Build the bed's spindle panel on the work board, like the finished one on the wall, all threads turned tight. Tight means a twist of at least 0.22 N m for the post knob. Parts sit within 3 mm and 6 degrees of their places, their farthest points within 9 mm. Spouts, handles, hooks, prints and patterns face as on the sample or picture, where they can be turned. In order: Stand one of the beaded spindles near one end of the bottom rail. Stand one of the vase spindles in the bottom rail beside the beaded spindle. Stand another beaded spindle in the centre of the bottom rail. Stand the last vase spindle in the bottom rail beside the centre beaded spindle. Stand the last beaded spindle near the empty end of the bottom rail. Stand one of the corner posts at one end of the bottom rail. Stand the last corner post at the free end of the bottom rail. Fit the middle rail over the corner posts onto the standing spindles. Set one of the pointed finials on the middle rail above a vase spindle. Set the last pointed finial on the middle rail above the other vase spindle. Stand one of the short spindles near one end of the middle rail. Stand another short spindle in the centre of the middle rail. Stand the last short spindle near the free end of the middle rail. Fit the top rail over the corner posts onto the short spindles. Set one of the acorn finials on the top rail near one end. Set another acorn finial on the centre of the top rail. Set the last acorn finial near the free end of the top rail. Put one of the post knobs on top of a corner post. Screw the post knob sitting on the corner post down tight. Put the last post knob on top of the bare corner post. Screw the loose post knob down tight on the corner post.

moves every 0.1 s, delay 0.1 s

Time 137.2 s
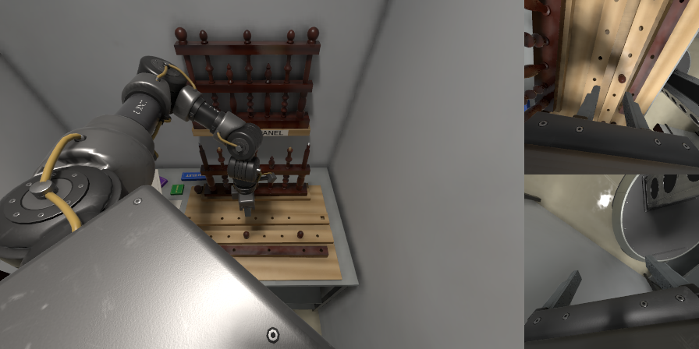C551 R550752175499600502423498564110e557629136 L490669344499600500508500400040e445567369 E539550

L526539467500504499500e544534494
L527539467500504499500
L527539468500505500500
L525538469500504500500
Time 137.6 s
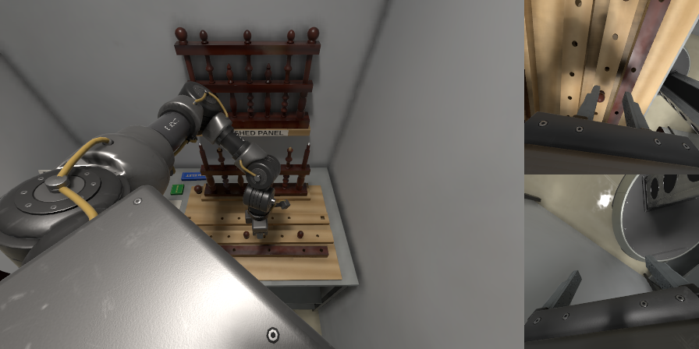C551 R550752175499600502423498564110e557629136 L500685331500600500502500400040e462581365 E539550

L520532476500503500500
L513525483500502499500
L506514493
hold
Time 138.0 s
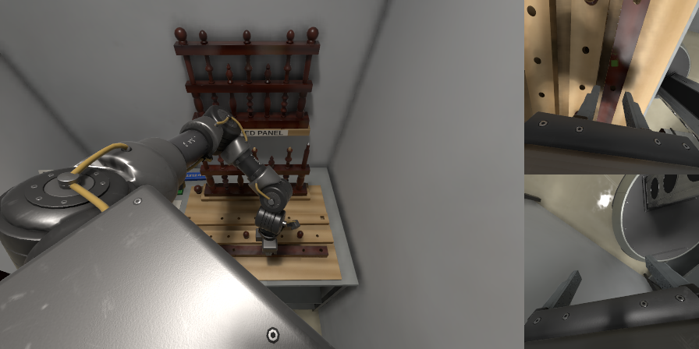C551 R550752175499600502423498564110e556629136 L506696323500600500499500400040e470591361 E539550

L500501500
hold
hold
L500509500
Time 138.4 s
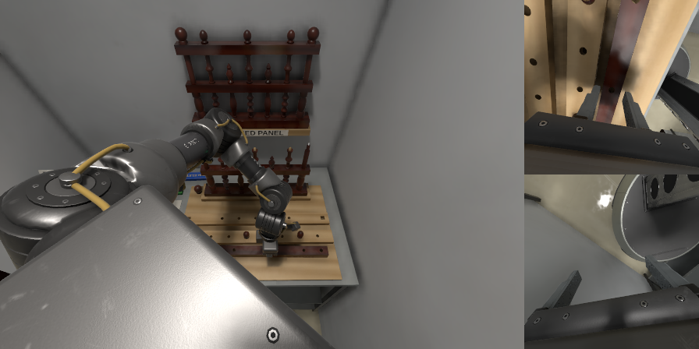C551 R550752175499600502423498564110e557629136 L506696323500600500499500400040e470591360 E539550

L500518500e504509495
L499524500
L500522500
L499514500
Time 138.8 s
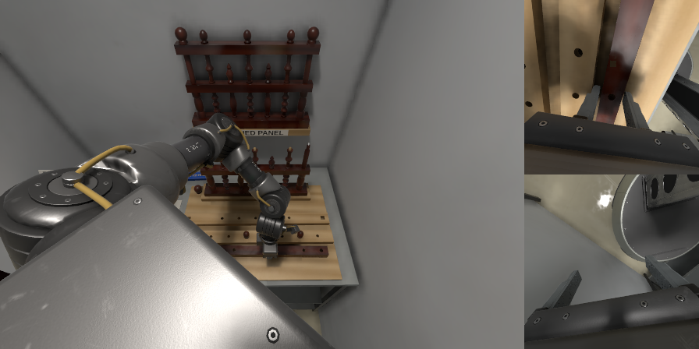C551 R550752175499600502423498564110e557629136 L506704323500600500499500400040e471596358 E539550

L500505500
hold
L500500500500500500460
hold
hold
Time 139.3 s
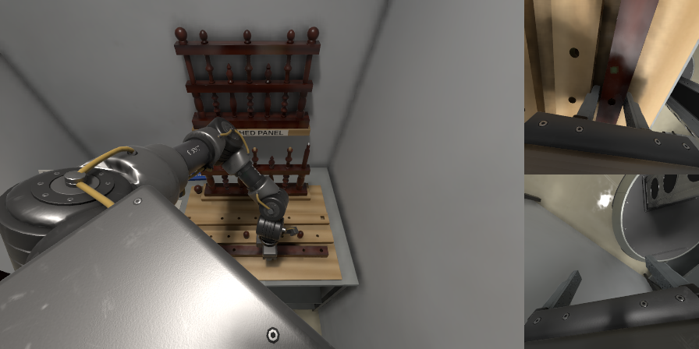C551 R550752175499600502423498564110e557629136 L506705323500600500499500400038e471597358 E539550

hold
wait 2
L500499500
L500492500
L500485500
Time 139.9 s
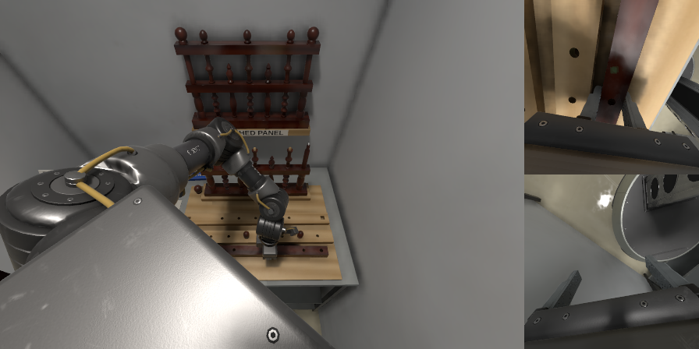C551 R550752175499600502423498564110e557629136 L506705323500600500499500400034e471596358 E539550

L500481500
L500481500
L500487500
hold
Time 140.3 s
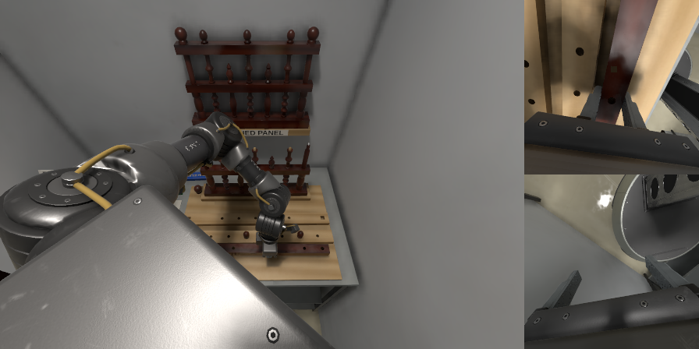C551 R550752175499600502423498564110e557629136 L506698323500600500499500400034e470592360 E539550

hold
hold
L499487505
L498474512
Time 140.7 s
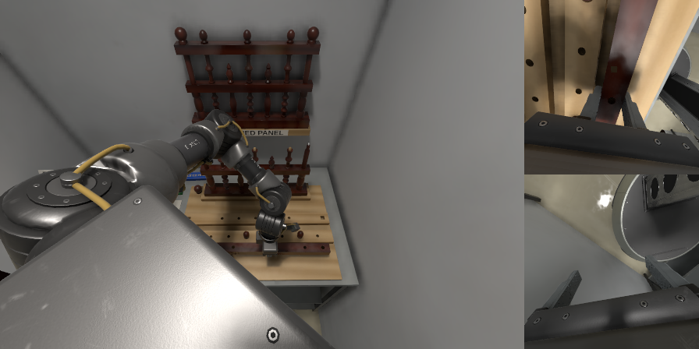C551 R550752175499600502423498564110e557629135 L506696324500600500499500400034e470591360 E539550

L497463523e490467514
L494459532500500501500
L493456537
L493455538
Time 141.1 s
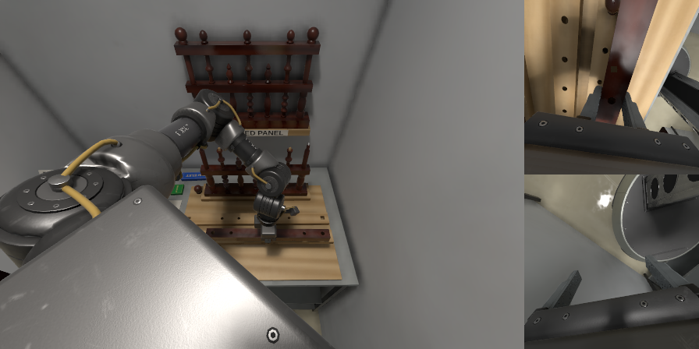C551 R550752175499600502423498564110e557629136 L504681335500600500499500400034e464577366 E539550

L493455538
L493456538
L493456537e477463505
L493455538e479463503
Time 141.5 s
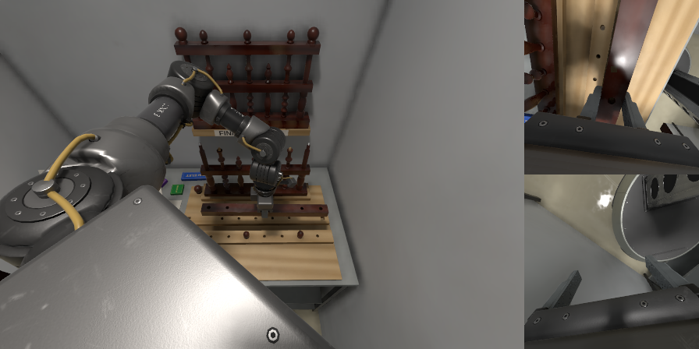C551 R550752175499600502423498564110e557629136 L501663350500600500499500400034e453563370 E539550

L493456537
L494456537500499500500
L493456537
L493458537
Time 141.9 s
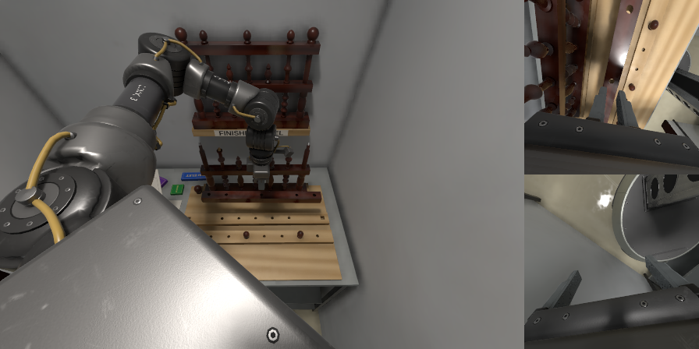C551 R550752175499600502423498564110e557629136 L499646365500600500499500400004e445550370 E539550

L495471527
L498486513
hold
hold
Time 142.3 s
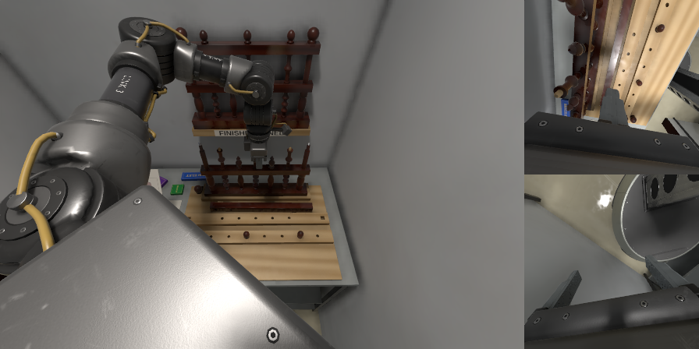C551 R550752175499600502423498564110e557629136 L497638372500600500500500400000e442546369 E539550

L499513497500500495535
L498528493501500490500
L496545491501501485500
L496553491502501481500
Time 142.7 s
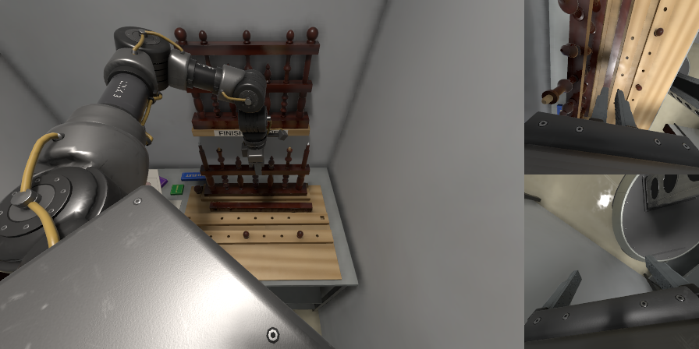C551 R550752175499600502423498564110e556629136 L497647370511599500499500400027e434553369 E539550

L496557493502501480500
L496557496502500480500e461538485
L496555499502500481500e470535485
L495552502502500482500e478533486
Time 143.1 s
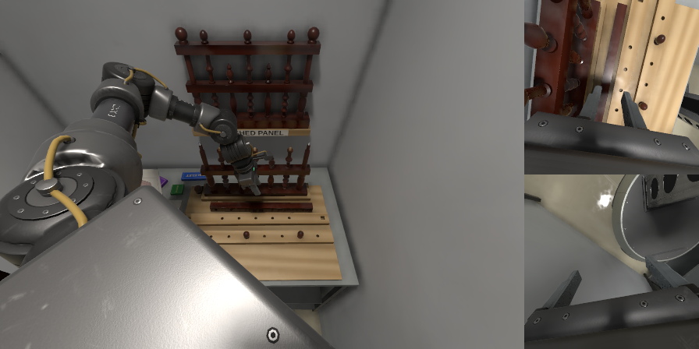C551 R550752175499600502423498564110e557629136 L496670368536593502499503400035e420568364 E539550

L495551505502501482500e486534487
L495550507502501483500e493535488
L495543507502500485500e499533490
L496533506502500489500
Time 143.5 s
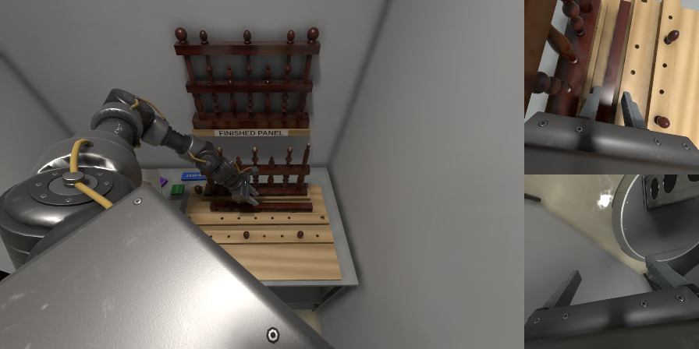C551 R550752175499600502423498564110e557629136 L494689370555583503499505400035e417581359 E539550

L498518504502500493500
L500506502501500497500
hold
hold
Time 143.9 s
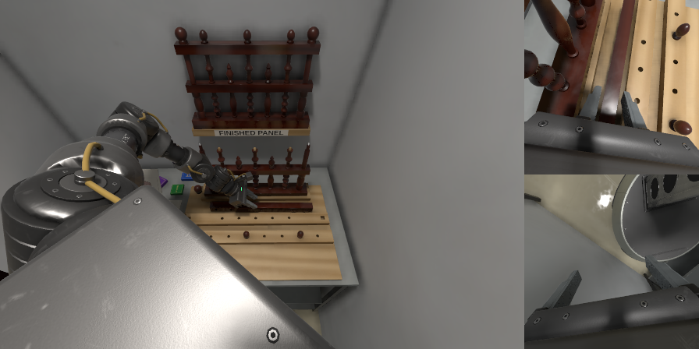C551 R550752175499600502423498564110e557629136 L493693372560580504499506400035e418585358 E539550

hold
L500507500
L500513500
L501516499
L501516499
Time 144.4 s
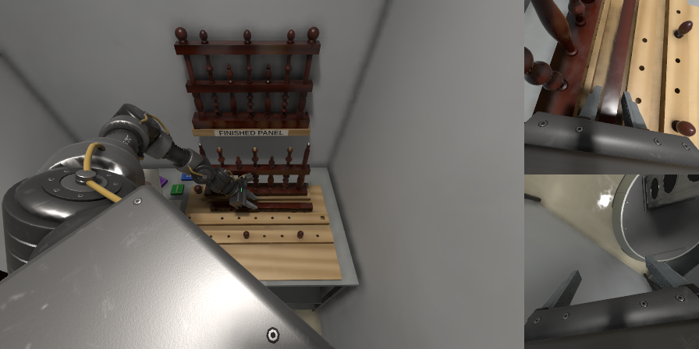C551 R550752175499600502423498564110e557629136 L493697372560580504499506400035e419588357 E539550

L500516500
L499515500
L500509499
hold
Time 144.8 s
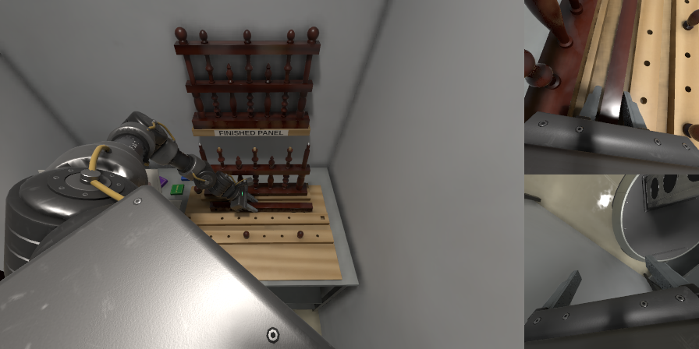C551 R550752175499600502423498564110e557629136 L493703372560580504499506400035e422593356 E539550

hold
L500500500500500500465
hold
hold
hold
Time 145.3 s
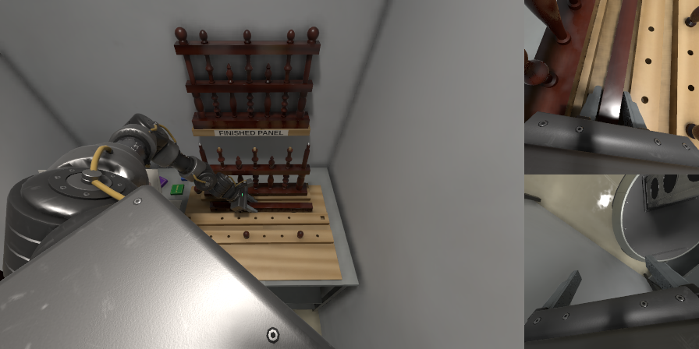C551 R550752175499600502423498564110e557629136 L493703371560580504499506400028e422593356 E539550

hold
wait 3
L500499501
L500492501
L500484500
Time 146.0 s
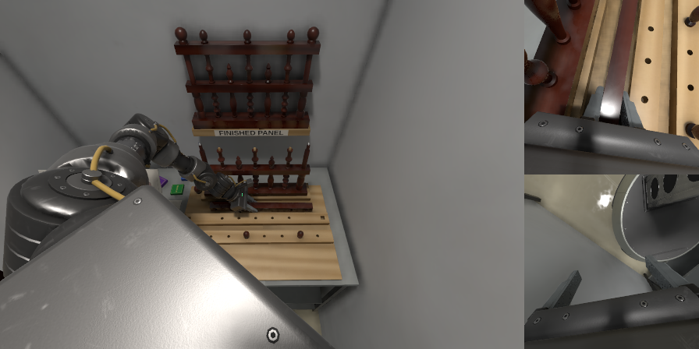C551 R550752175499600502423498564110e557629136 L493703372560580504499506400028e422592357 E539550

L501478497
L500479494
L500486495
hold
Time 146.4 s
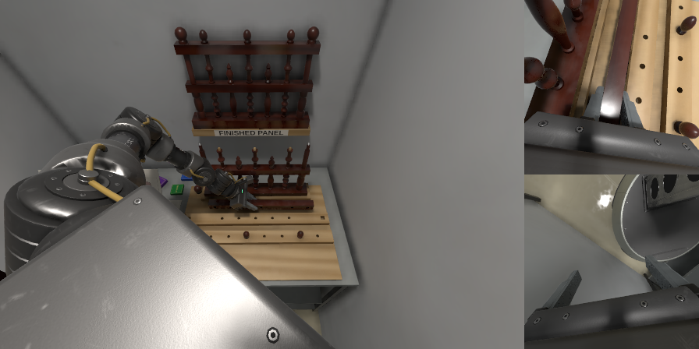C551 R550752175499600502423498564110e557629136 L493696370560580504499506400028e418587357 E539550

hold
hold
L499488500507500499500
L498475501515500499500
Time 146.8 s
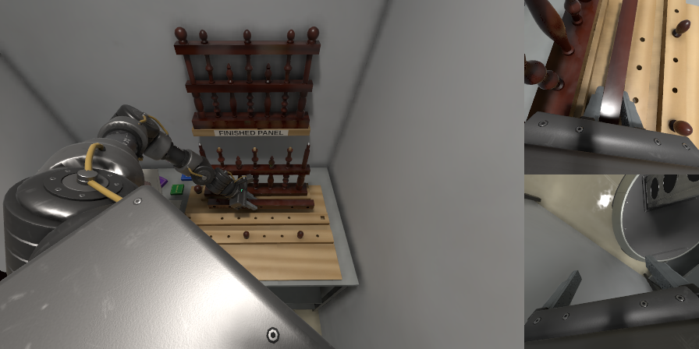C551 R550752175499600502423498564110e557629135 L493695370560580505499507400028e417586357 E539550

L497466501520500500500e480485496
L498465501521500500500e482486496
L498465502521500499500
L498465503521500499500
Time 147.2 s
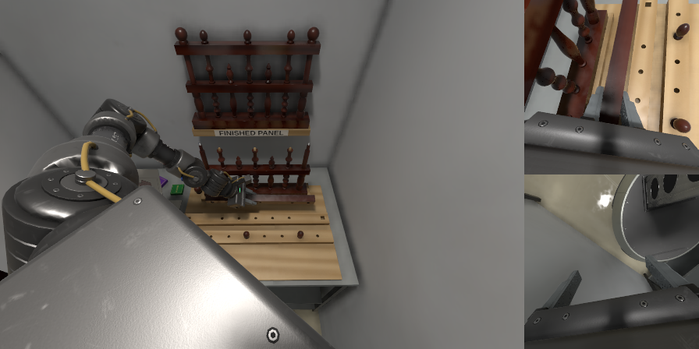C551 R550752175499600502423498564110e557629136 L492683371560576526499533406028e409581355 E539550

L498464503521500499500
L498464503521500499500
L498464503521500499500
L498463505522500499500
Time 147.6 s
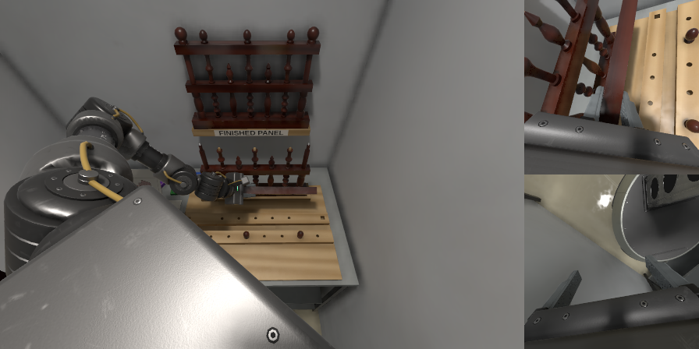C551 R550752175499600502423498564110e557629136 L491669372560565546499558419028e403580352 E539550

L498462506522500499500
L497461506522500499500e499508496
L497461507522500499500
L497461508522500499500
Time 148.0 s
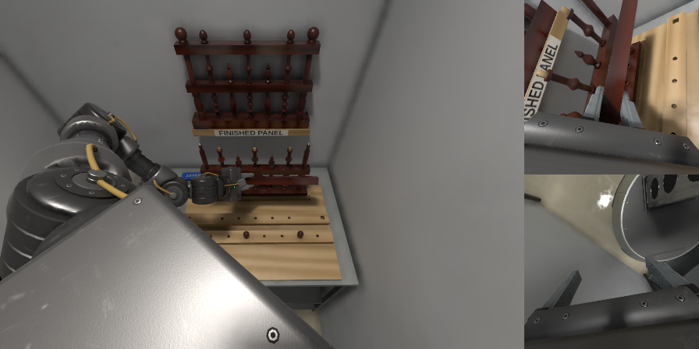C551 R550752175499600502423498564110e557629136 L490654374561549563499580439028e401583350 E539550

L498460509522499499500
L497459509522499500500
L497459510522499500500e495511492
L497459510522500499500e491510489
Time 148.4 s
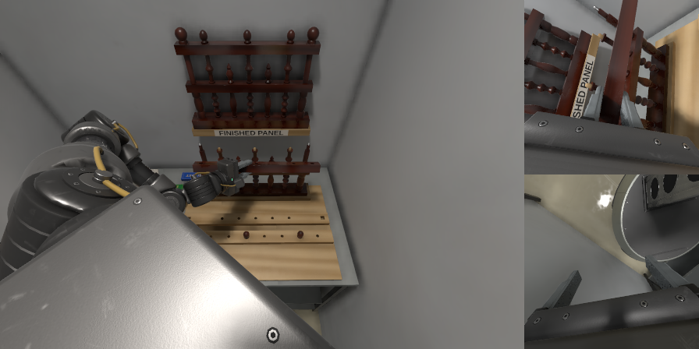C551 R550752175499600502423498564110e557629136 L489638378560529575499594465028e400587348 E539550

L496459510522500499500e490509488
L496461512521500499500e492505491
L497472521516500499500e492500493
L499485529511500499500e494498496
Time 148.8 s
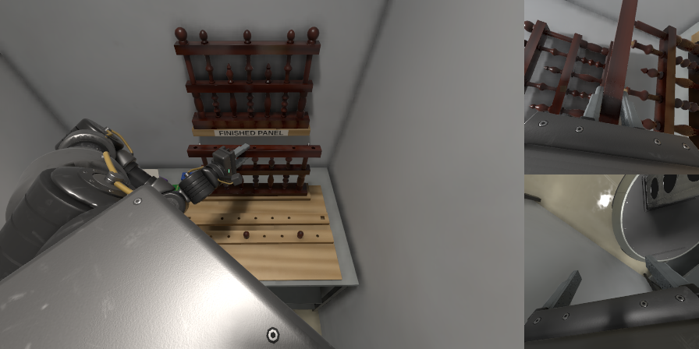C551 R550752175499600502423498564110e557629136 L488623383560506579500600493028e397588344 E539550

L499498531e498498499
L500506525
L500505515
L500501505
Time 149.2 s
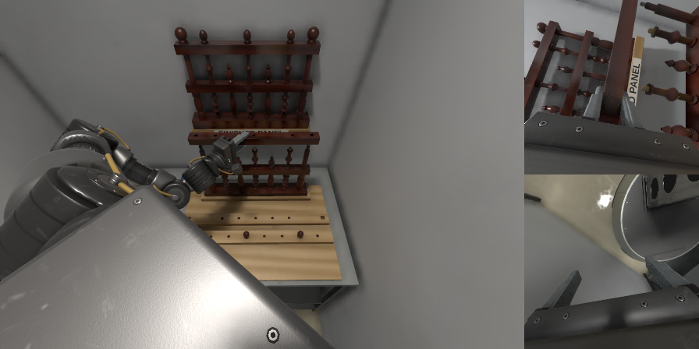C551 R550752175499600502423498564110e557629135 L488622393561500580500600500028e396587344 E539550

hold
L500499499
hold
L500502500501499500500
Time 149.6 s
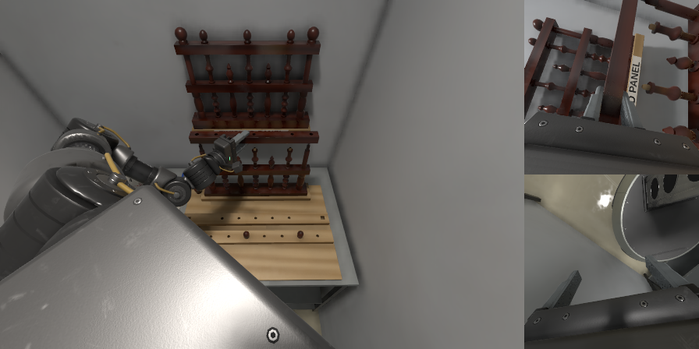C551 R550752175499600502423498564110e557629136 L487622394561501580500600499028e396587344 E539550

L500505500
L500508499
L501509499
L501509499
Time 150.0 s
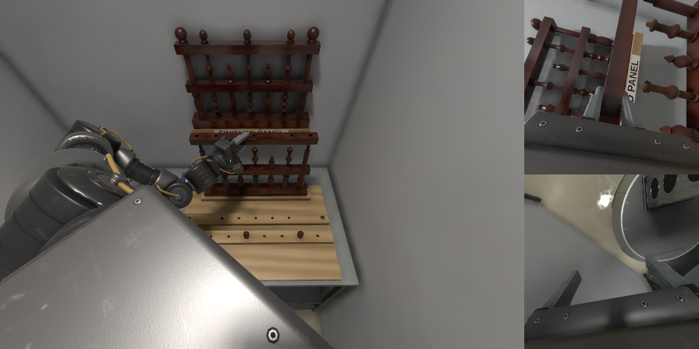C551 R550752175499600502423498564110e557629135 L487625394560500580500600500028e397590344 E539550

L500508500
L500506500
L500503499
hold
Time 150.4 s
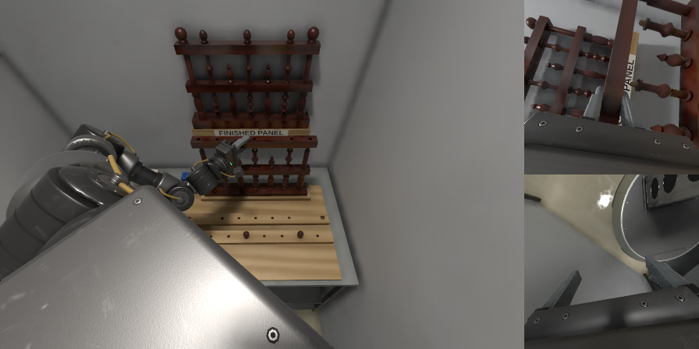C551 R550752175499600502423498564110e557629135 L488628394560500580500600500028e398592344 E539550

hold
L500506500
L500512500
L501516499
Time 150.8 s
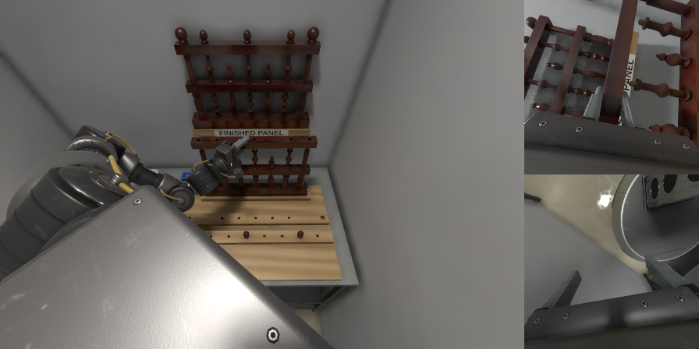C551 R550752175499600502423498564110e557629136 L487629395560498580501600501028e399593344 E539550

L502519499
L503517501
L501514501
L500508499
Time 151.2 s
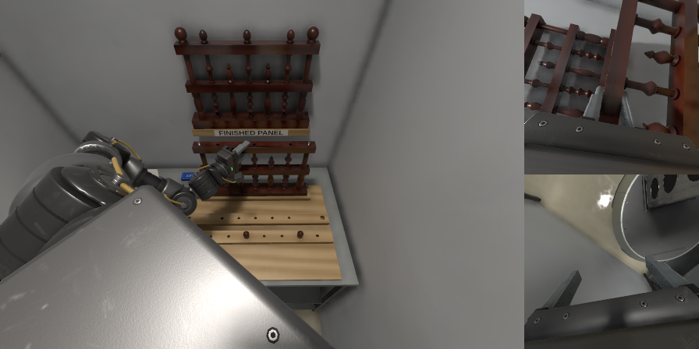C551 R550752175499600502423498564110e556629136 L487634395560499580500600501028e400596343 E539550

hold
L500508500499500500500
hold
hold
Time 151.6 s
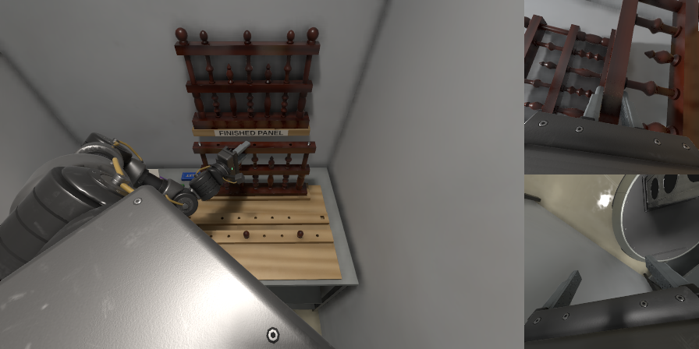C551 R550752176499600502423498564110e557629136 L488634395559498580500600502028e401597343 E539550

L500504500
L499501500498501500510
L499500500
hold
L500499499500500500500
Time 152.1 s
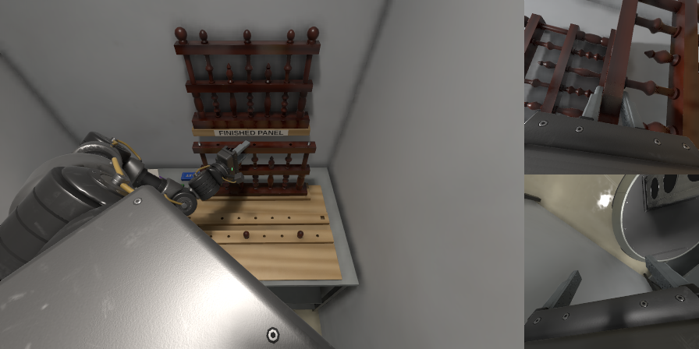C551 R550751175499600502423498564110e557629135 L487634394560500580500600500038e400595342 E539550

hold
hold
L500500498
L500500486
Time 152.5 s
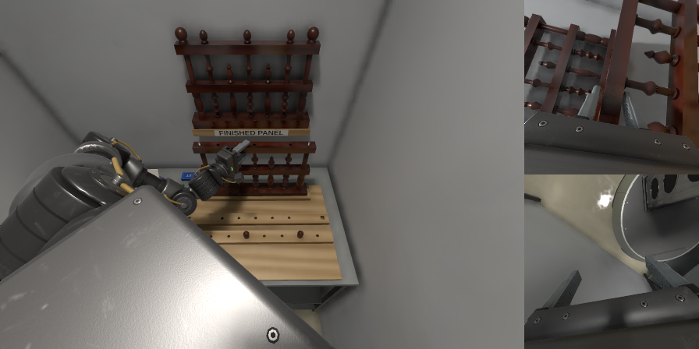C551 R550752175499600502423498564110e557629136 L487634394560500580500600500038e400596343 E539550

L499501472e493511487
L501502460496501501500e488515479
L504504455492501502500e485515475
L509507461487503502500e488508482
